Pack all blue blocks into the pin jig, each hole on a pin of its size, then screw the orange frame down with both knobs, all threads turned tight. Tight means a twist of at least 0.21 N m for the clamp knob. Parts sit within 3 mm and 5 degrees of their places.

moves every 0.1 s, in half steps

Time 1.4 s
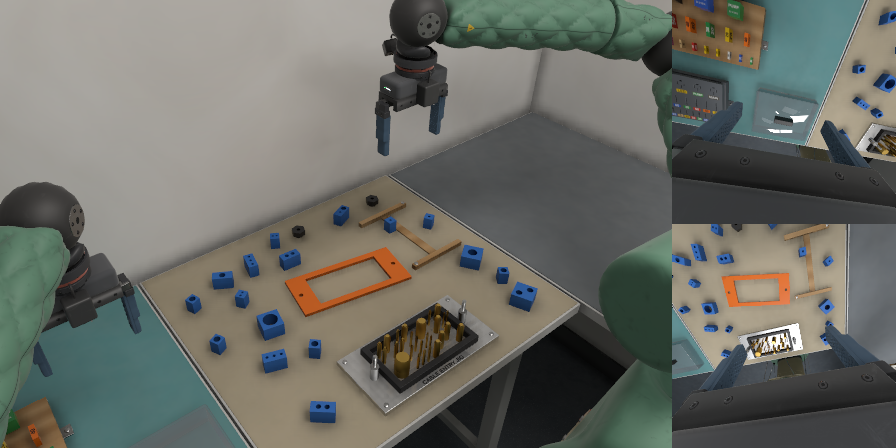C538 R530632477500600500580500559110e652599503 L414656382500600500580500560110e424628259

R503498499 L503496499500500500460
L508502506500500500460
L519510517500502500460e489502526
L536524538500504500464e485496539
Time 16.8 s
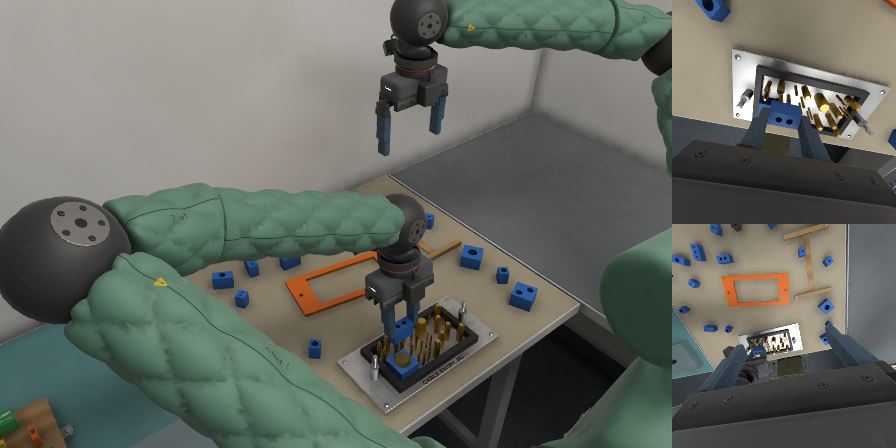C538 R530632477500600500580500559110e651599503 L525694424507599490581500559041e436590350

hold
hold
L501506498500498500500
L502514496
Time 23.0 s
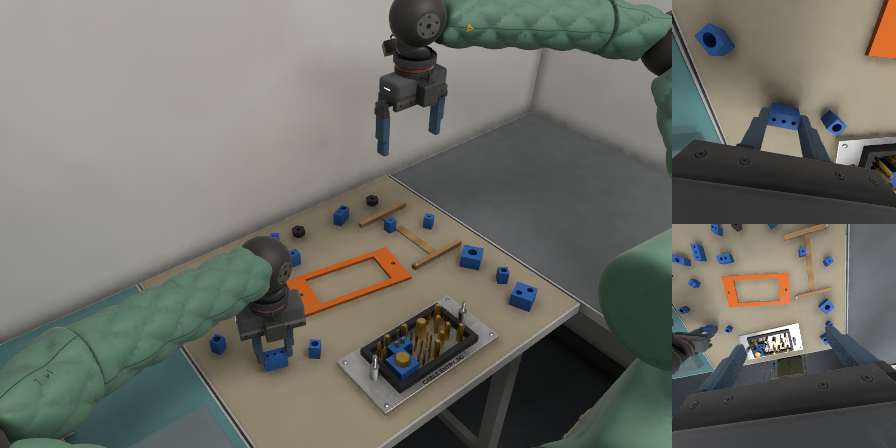C538 R530632477500600500580500559110e651599503 L469707421500600500595500530041e416616311

L554438497500492500500e515464522
L584436498500488500500e520454539
L610444498500484500500e524448559
L623460497498480499500e529446574
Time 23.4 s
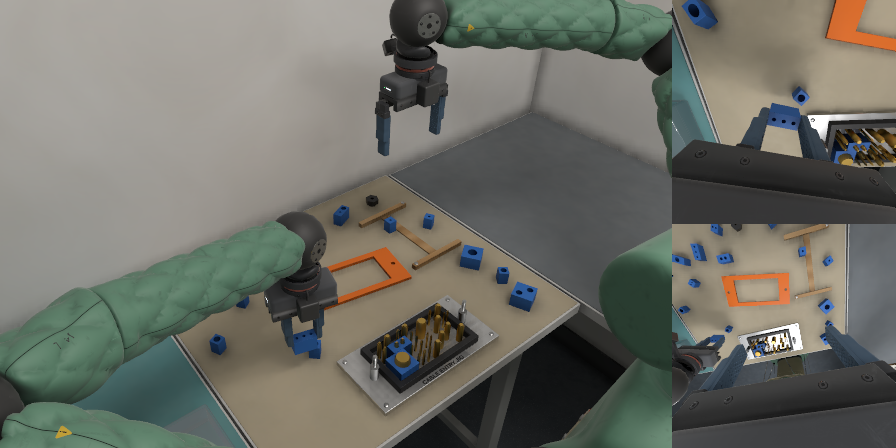C538 R530632476500600500580500559110e651599503 L486695420500600500592500538041e421606318

L631472496498478499500e536444583
L631482496500478500500e540448592
L635488496501480498500e548448600
L629498495501482498500e552452601
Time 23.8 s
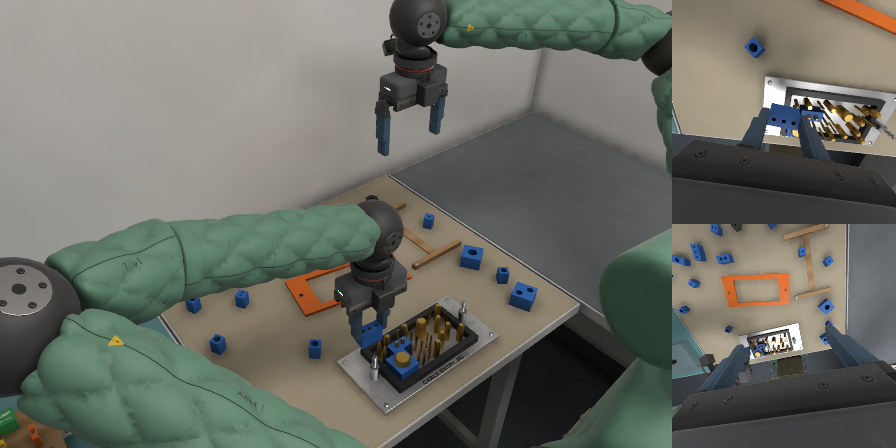C538 R530632477500600500580500559110e651599503 L514691420499600500585501553041e431592337

L615506496501486498500e553462598
L589512496501490498500
L558516497
L527512499
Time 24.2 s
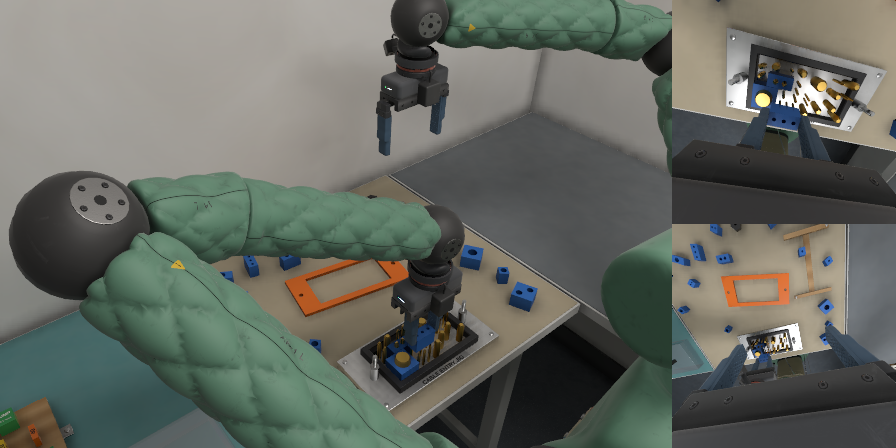C538 R530632477500600500580500559110e651599503 L534693419499600500580501559041e441584353

L510506498
hold
R502496496
hold
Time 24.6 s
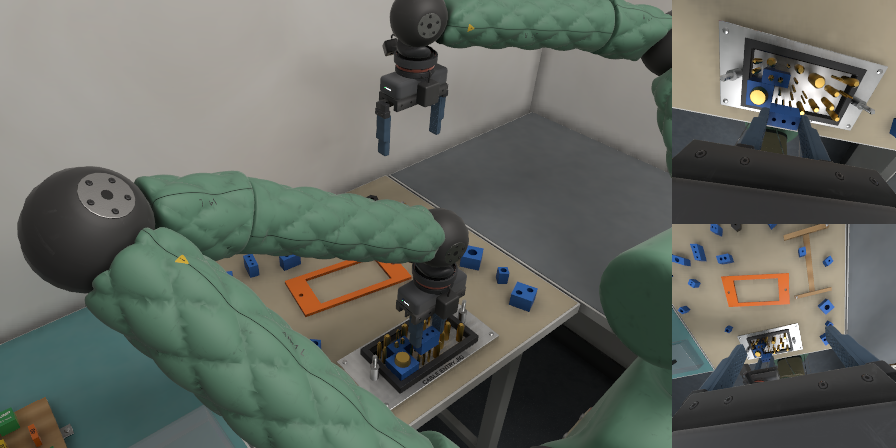C538 R530632477500600500580500559110e651599503 L535694419500600500580500559041e442584355

hold
hold
L497498497
hold
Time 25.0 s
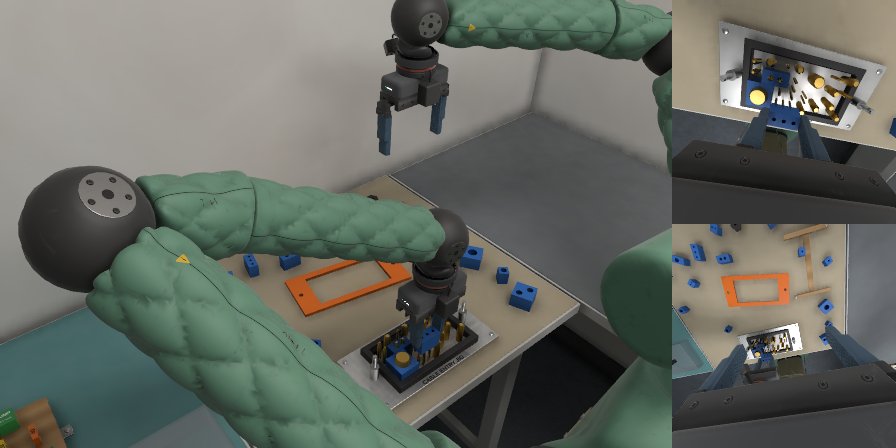C538 R530632477500600500580500559110e651599503 L535694419500600500580500559041e442584355

hold
hold
L501504498
L499512497
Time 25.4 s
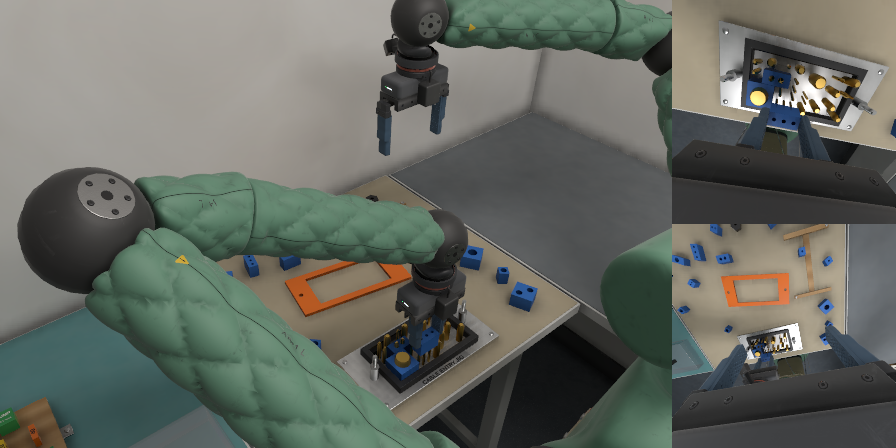C538 R530632477500600500580500559110e651599503 L535695419500600500580500559041e442585355

L499518497
L501520498
L501522498
L499522497e499512517
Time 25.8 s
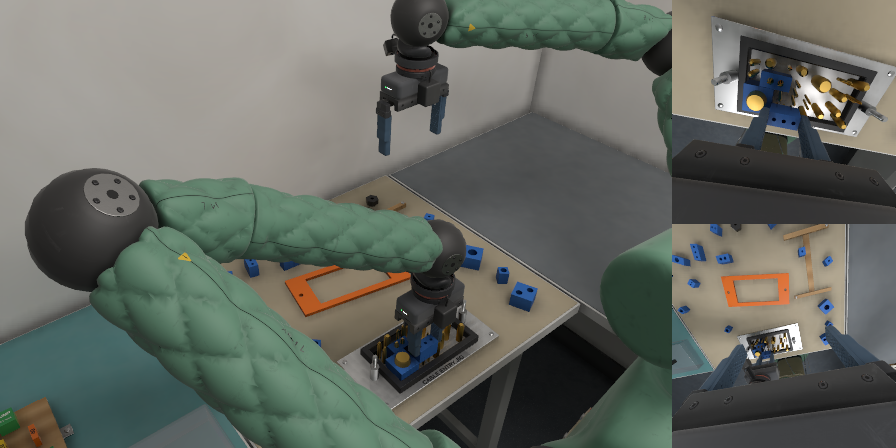C538 R530632477500600500580500559110e651599503 L535700419500600500580500559041e441587358

L499512497
hold
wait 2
L501496498500500500517
hold
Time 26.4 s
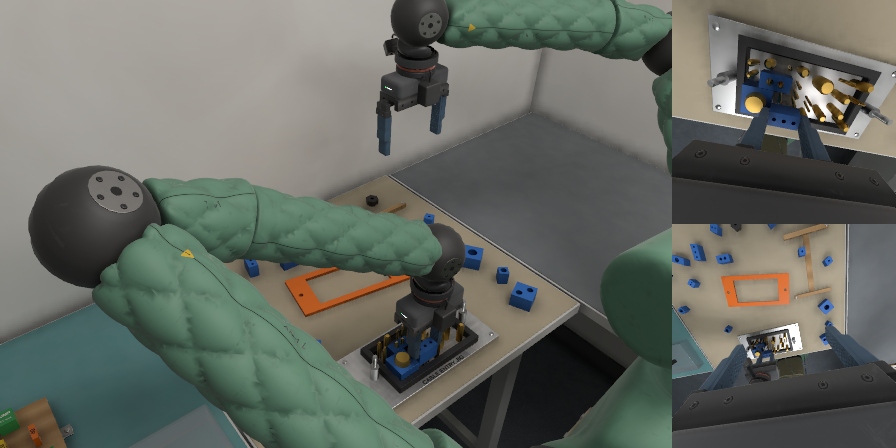C538 R530632477500600500580500559110e651599503 L535701419500600500580500559041e442587359

hold
L499498497
hold
hold
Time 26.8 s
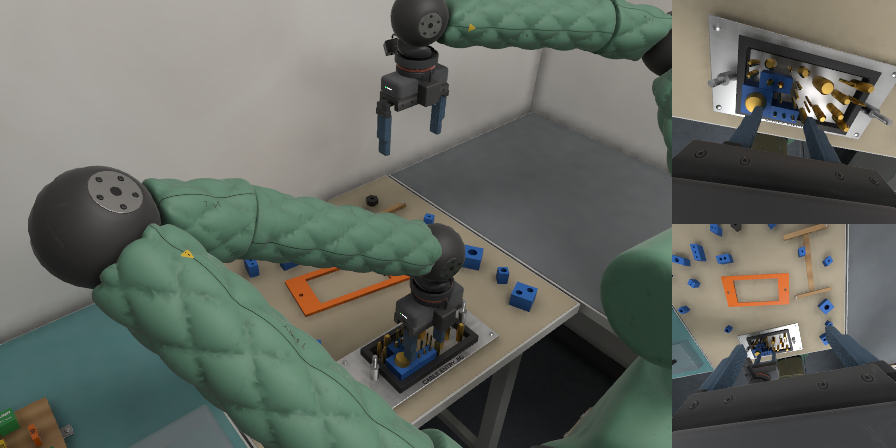C538 R530632477500600500580500559110e651599503 L535701419500600500580500559058e442587359

L497494501
L492484509
L475478526
L455478548
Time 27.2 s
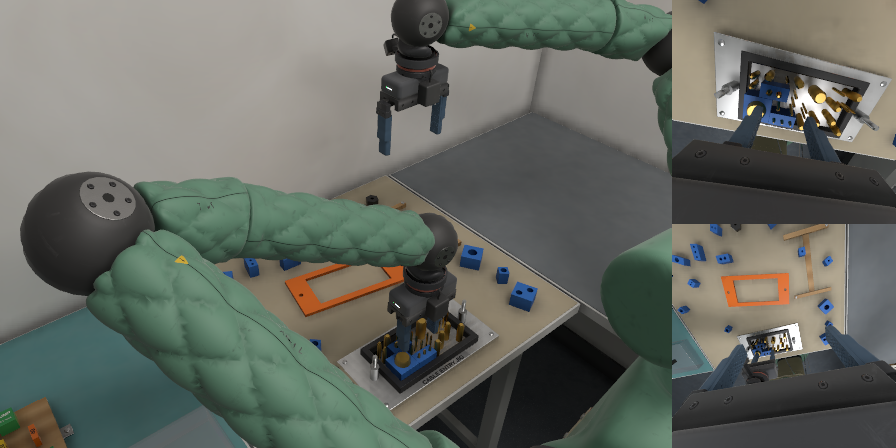C538 R531632477500600500580500559110e651599503 L531698423500600500581500559058e440587357

L435482568500502500500e476528490
L422486584e477532497
L418490588500504500500e480536506
L417494590e483536514
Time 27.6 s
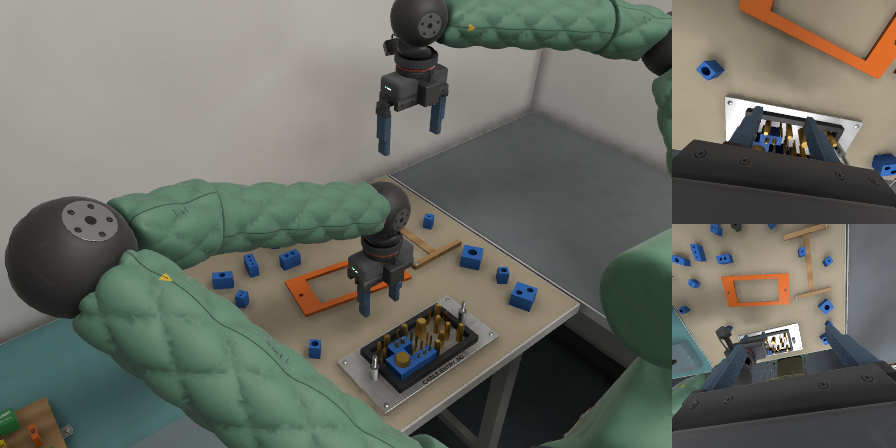C538 R530632477500600500580500559110e651599503 L514696442501600499582500557058e436593355

L417496590502504501500e487536520
L417498590e490538528
L417500590501504503500e493538536
L418502593e495540541
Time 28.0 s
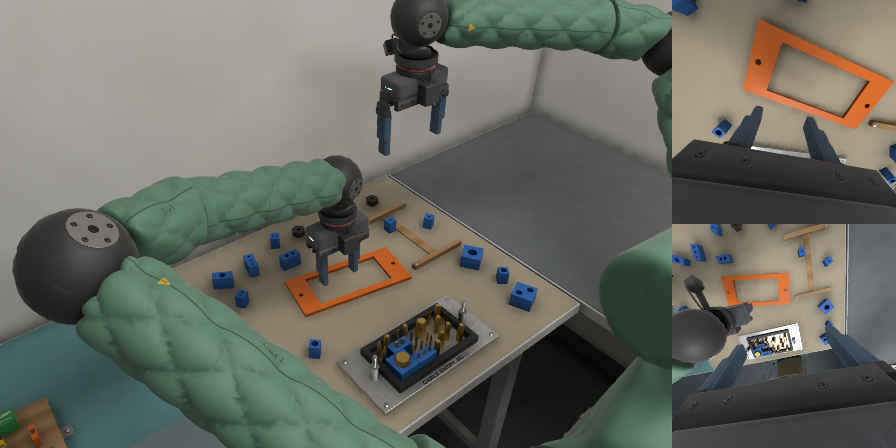C538 R530632477500600500580500559110e651599503 L495696463500600499583500555058e434599359

L419504591502502501500e498540545
L419508589502504501500e501542548
L421512585e503542552
L429516576502502501500e505544553
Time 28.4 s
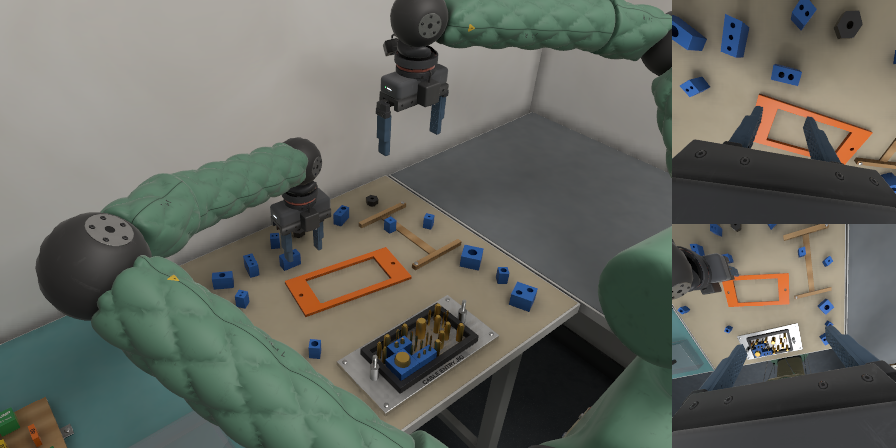C538 R530632477500600500580500559110e651599503 L480698480500600499584500554058e433607368

L447516560e506538546
L469518537e506530536
L486512516e503522523
L497502503
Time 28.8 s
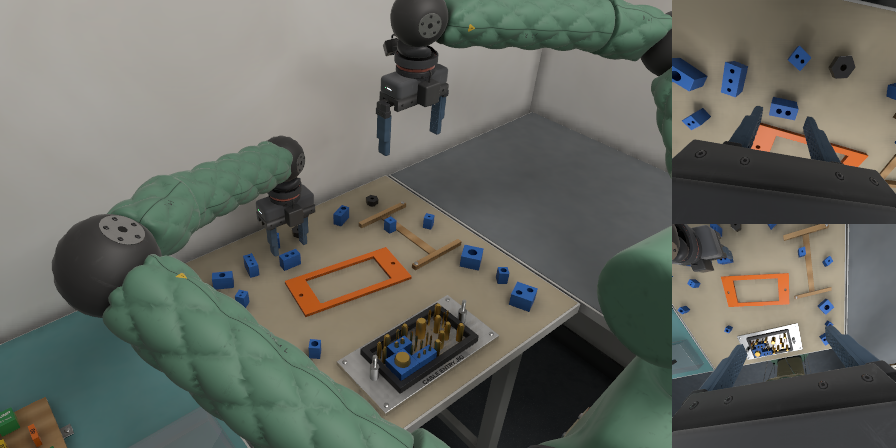C538 R530632477500600500580500559110e652599503 L472703489500600500585500553058e434611373

hold
L501498498
hold
L501508498
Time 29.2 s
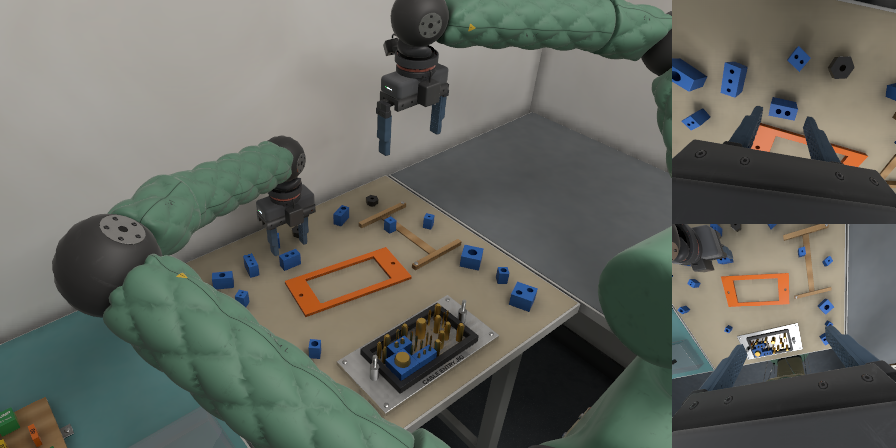C538 R530632477500600500580500559110e652599503 L472703489500600500585500553058e434611373

L499522497
L499530497
L502524496
L502514496
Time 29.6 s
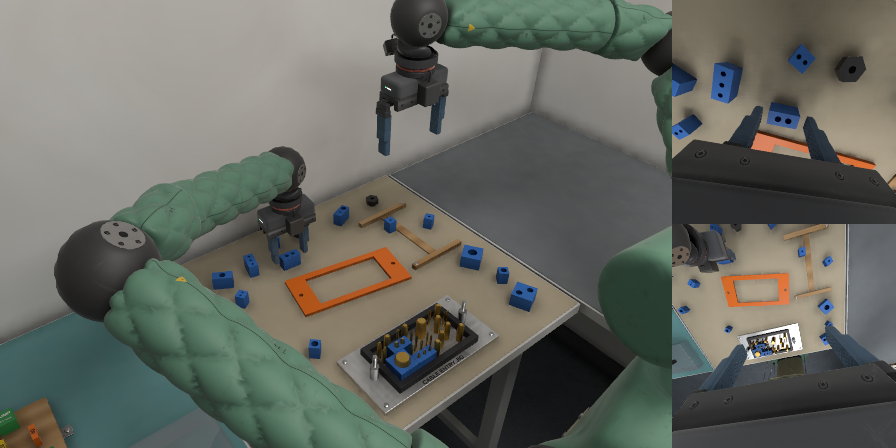C538 R530632477500600500580500559110e652599503 L472709489500600500585500553058e433614374

hold
hold
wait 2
L501498498500500500460
L501498498500500500460
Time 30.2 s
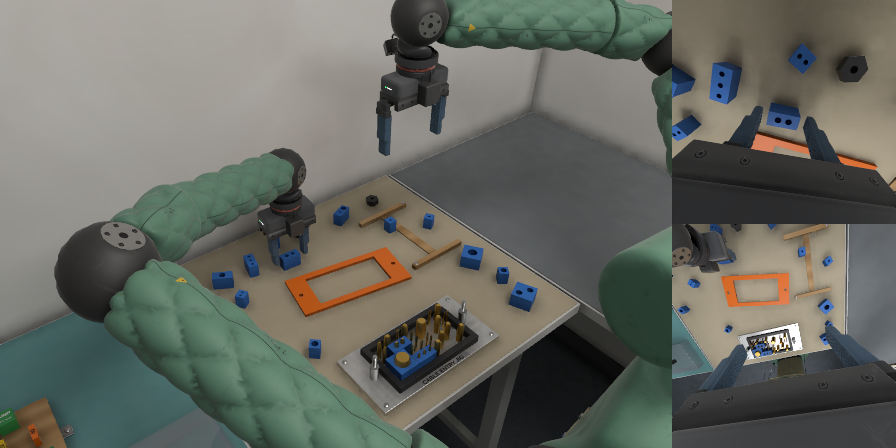C538 R530632477500600500580500559110e652599503 L472709489500600500585500553058e433615374

L499496497500500500460
L499496497
L501496498500500500460
hold
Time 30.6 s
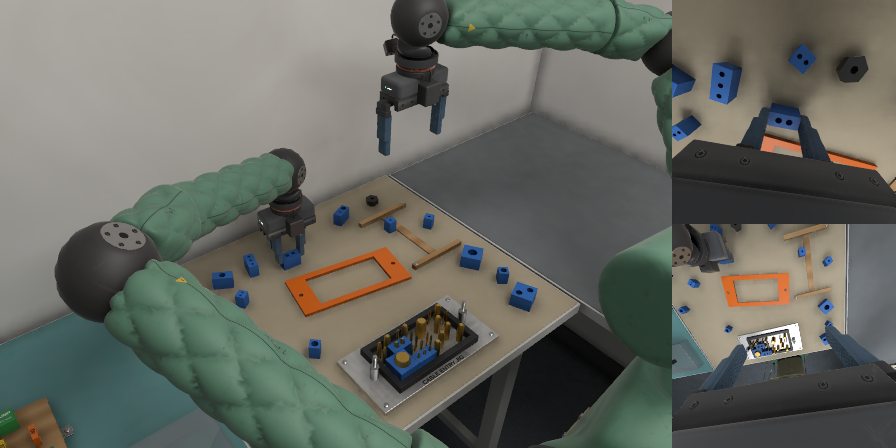C538 R530632477500600500580500559110e652599503 L472709489500600500585500553041e433615374

L501494498
L501482494
L506468487500504500500e504490500
L522450464500518500500
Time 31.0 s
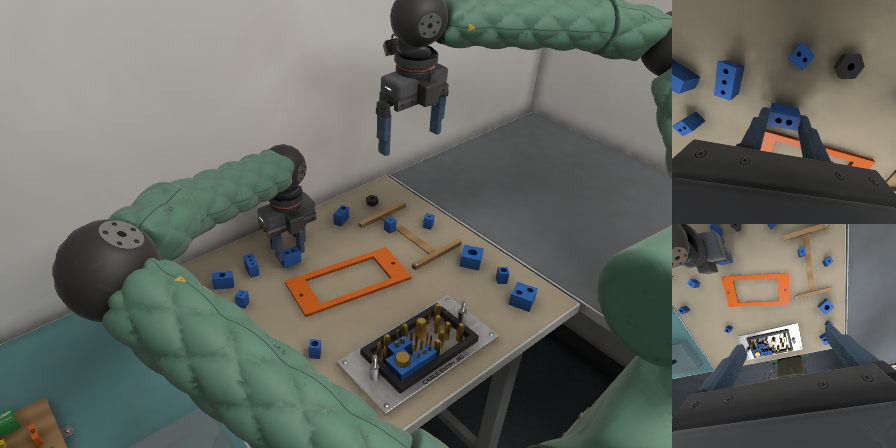C538 R530632477500600500580500559110e652599503 L472706488500600500585500552041e434613373

L540438439500536500500
L555442415500554500500e482484451
L566454400500566500500e481488448
L571466393500576500500e478498446
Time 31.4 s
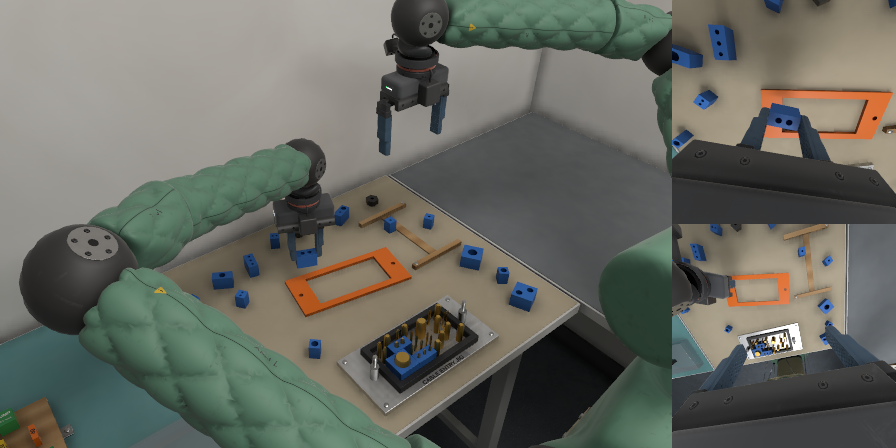C538 R530632477500600500580500559110e652599503 L483695472499600501598501518041e430607361

L573476388498582499500e478506451
L572484390498582499500e479510458
L572488392498580499500e481512463
L575494389498578499500e482514466
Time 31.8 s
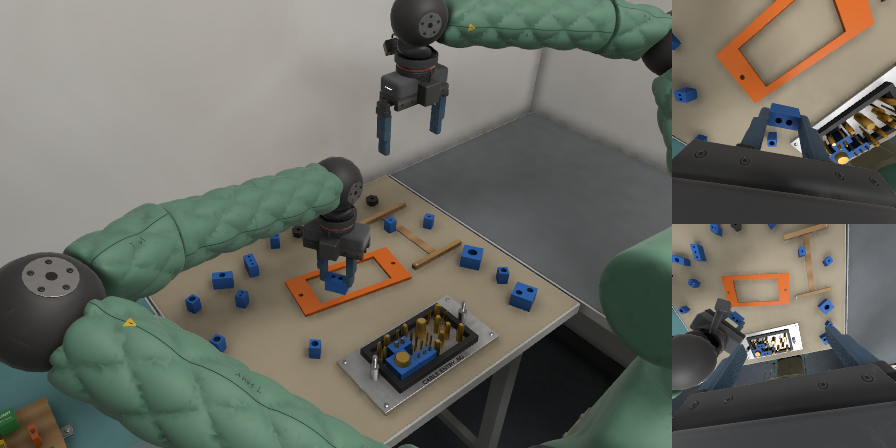C538 R530632477500600500580500559110e651599503 L497691451499600501593501464041e426606349

L575498389498574499500e484516471
L570504395498562499500e487514479
L559510410498546499500e491512490
L543514438498526499500e494512499
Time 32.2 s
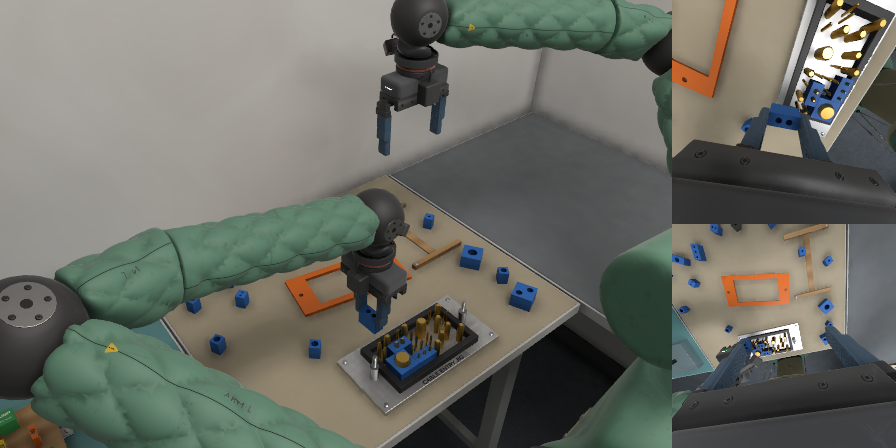C538 R530632477500600500580500559110e651599503 L513692426500600501562501422041e424607343

L527516464e496512505
L512508483
hold
L501498498
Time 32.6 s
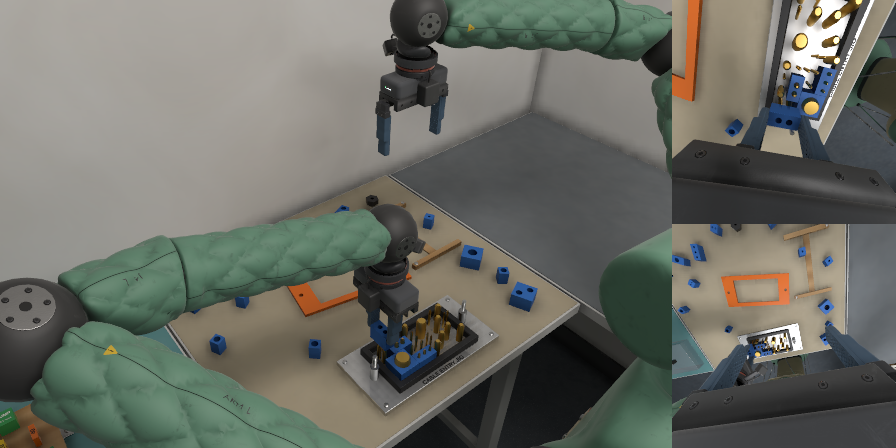C538 R530632477500600500580500559110e651599503 L517694422500600500559500419041e424608343

hold
hold
hold
L501504498
L501512498
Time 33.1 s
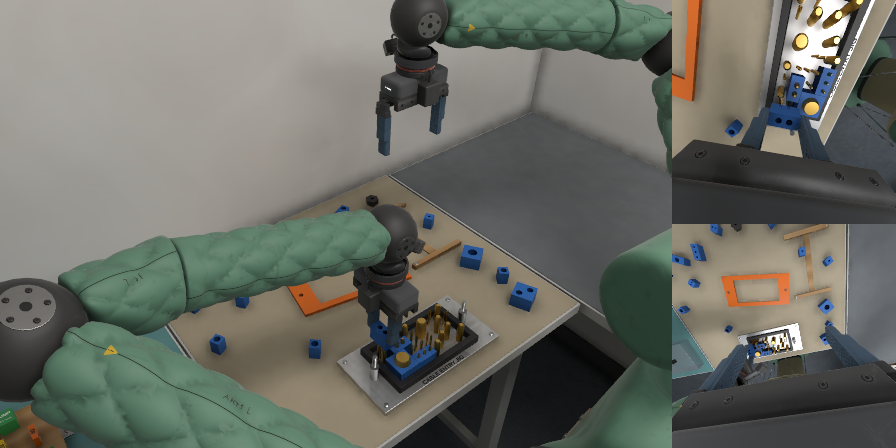C538 R530632477500600500580500559110e651599503 L517694422500600500559500419041e424608343

L501518498
L501522498
L501522498
L501520498
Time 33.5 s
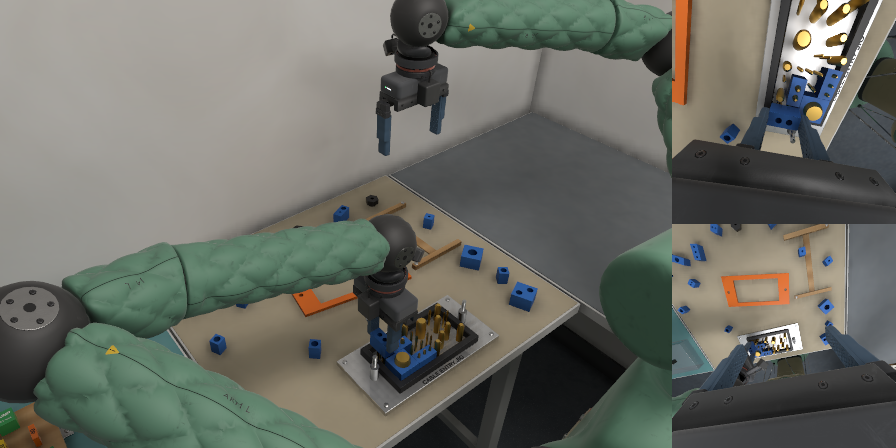C538 R530632477500600500580500559110e651599503 L517700421500600500559500419041e423611345

L501512498
hold
hold
hold
L501496498500500500510
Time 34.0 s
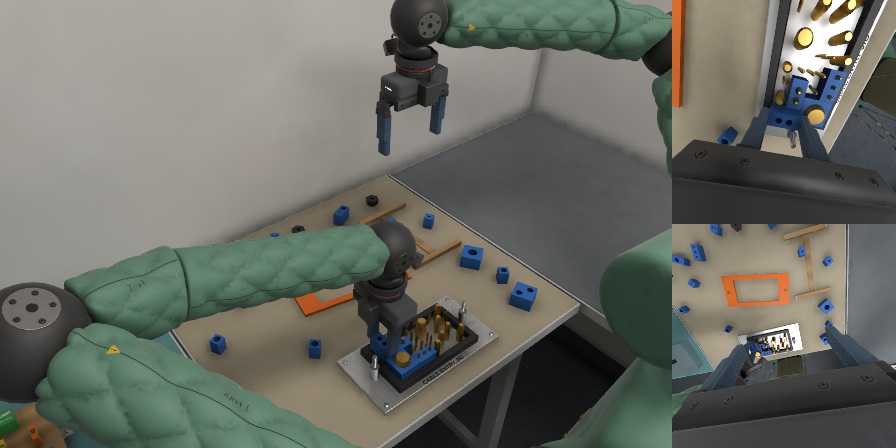C538 R530632477500600500580500559110e651599503 L517702421500600500559500419041e423612346

L501496498500500500509
hold
hold
L497492503
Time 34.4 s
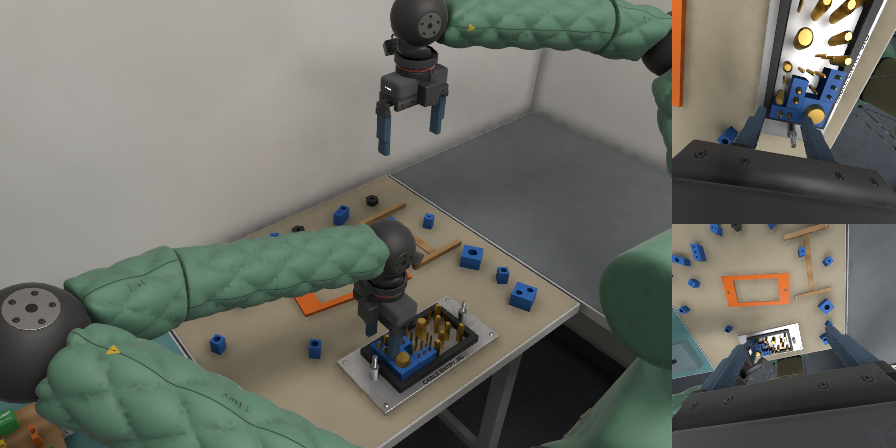C538 R530632477500600500580500559110e651599503 L517701422500600500559500419050e423612346

L489484510
L467478529500490500500e499500493
L440476557500474500500e498500490
L421480577502458501500e497506497
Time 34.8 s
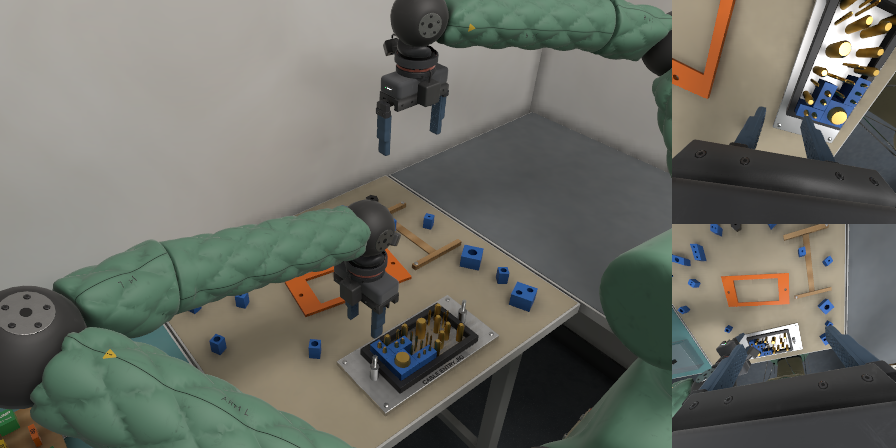C538 R530632477500600500580500559110e651599503 L509697429500600500566500425050e422611343

L410488585502446501500e498508505
L403492593500436500500e500506515
L402494594500428500500e504506526
L402498594502426501500e508508536
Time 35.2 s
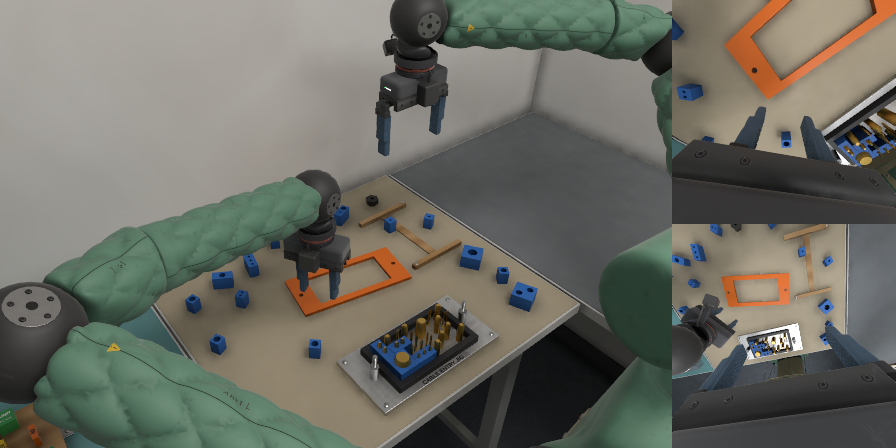C538 R530632477500600500580500559110e651599503 L486696451501600500595499470050e423611345

L402500594501426503500e509508543
L404504593501428503500e512512553
L404508593502432501500e514514558
L406512590502440501500e515520561
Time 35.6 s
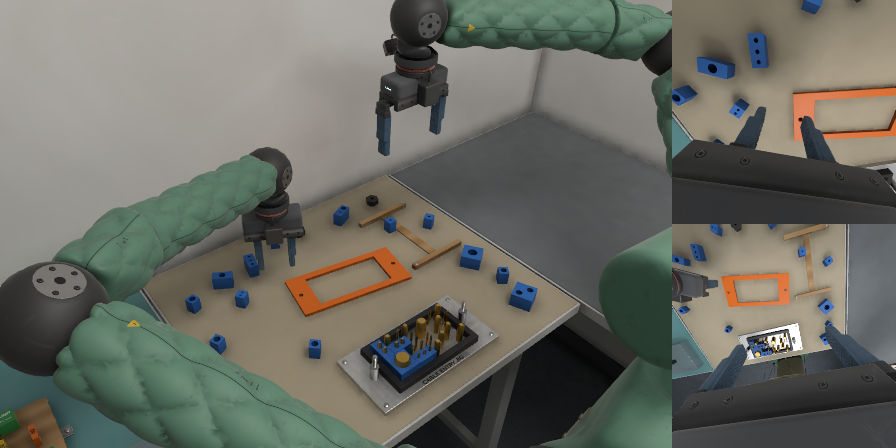C538 R530632477500600500580500559110e651599503 L464698472501600500597499522050e425612354

L413514584502450501500e514526563
L435520563501468503500e512528558
L459518539501486503500e508526543
L480514520e504522530
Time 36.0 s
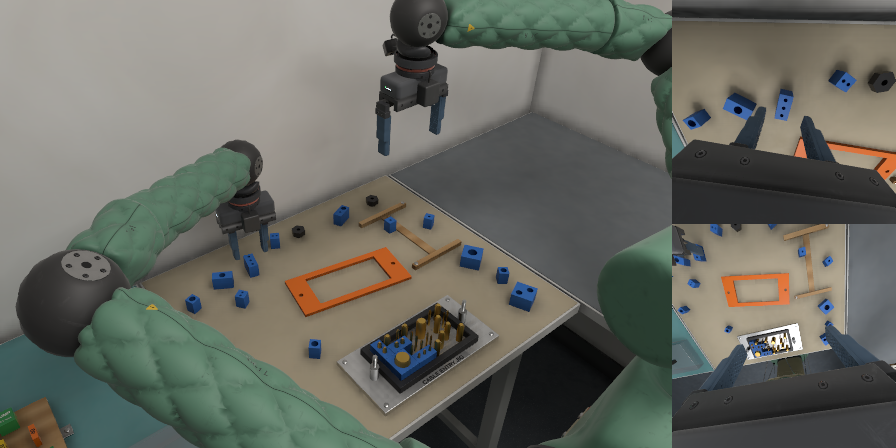C538 R530632477500600500580500559110e651599503 L451702484500600499591500541050e427616363

L493504506
L500498500
hold
hold
hold
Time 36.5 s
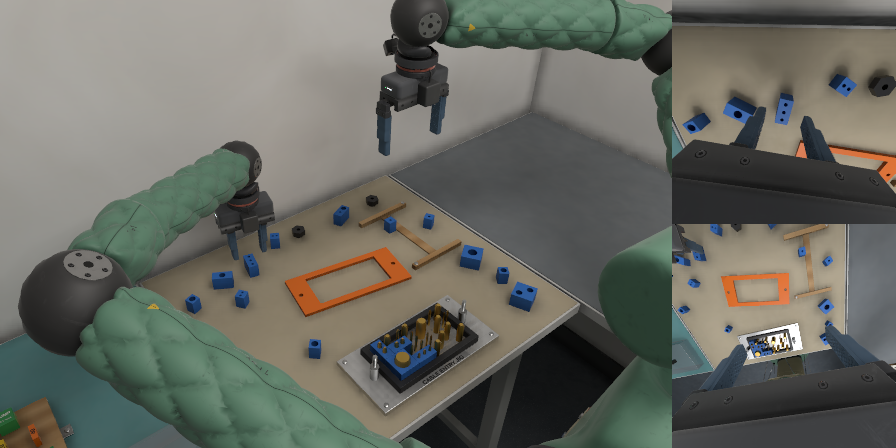C538 R530632477500600500580500559110e652599503 L451703485500600500591500541050e427617364

L501514498500500500487
L501528498
L502528496
L502520496
